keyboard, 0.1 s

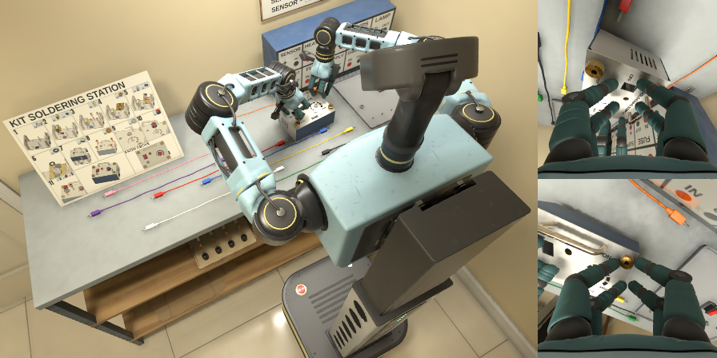R 135 875 922, -3 99 -10, 57 10 81, 18, tips 18 -17 130, 19 17 130, -19 9 130, -19 -9 130. L 41 871 838, 21 93 31, -82 0 57, 23, tips 19 19 131, 19 -19 131, -19 -19 131, -19 19 131. Base. Camera 963, -4 84 54, 100 5 0

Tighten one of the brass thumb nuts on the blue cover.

R> r1 e1 index 0 -1 0 middle 0 4 0 ring 0 -4 0 L> z16
